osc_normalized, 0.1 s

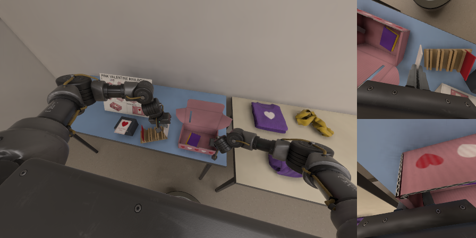R 542 -143 23, 47 0 -88, -1 100 0, 24. L 508 189 171, 21 -17 -96, -11 98 -19, 3. Base. Camera 123 17 773, 60 14 -79, 23 -97 0

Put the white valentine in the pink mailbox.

[0.000, 0.000, 0.000, 0.000, 0.000, 0.000, 0.56, 0.002, -0.153, -0.001, -0.051, -0.031, -0.093, 1.00, 0.000, 0.000, 0.000]
